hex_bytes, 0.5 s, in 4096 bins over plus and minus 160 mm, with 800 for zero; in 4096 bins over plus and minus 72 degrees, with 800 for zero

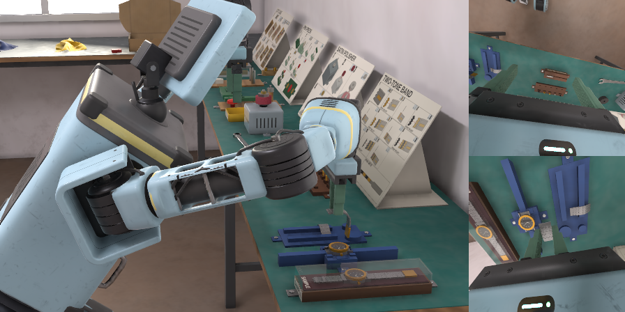R 220 588 1426, -1 100 0, -13 0 99, 21. L -2 407 1746, 0 100 0, -13 0 99, 110. Base. Camera 693, 0 31 95, 100 0 0

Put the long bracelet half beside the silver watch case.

5285AF87C800800800FFF800800800800800800000800800800
